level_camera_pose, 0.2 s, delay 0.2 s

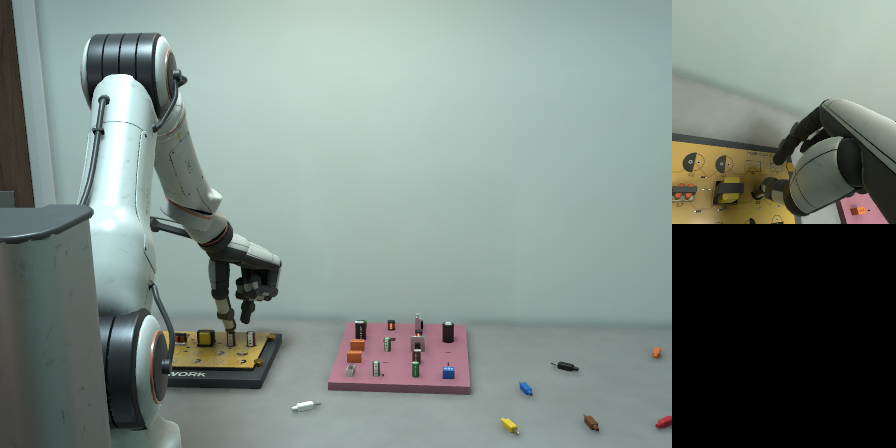R -193 518 1455, 0 100 3, 55 -2 84, 7, tips 30 44 177, 30 88 178, 8 57 91, -14 54 83, -30 53 77. Base. Camera 593, -1 23 97, 100 3 0
R452629614500600503555498584007t500500500i500500500m500500500r500500500l500500500 B500500500

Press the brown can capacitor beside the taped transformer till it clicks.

R452634613501600502555498584009t499498501r499500500l501500500
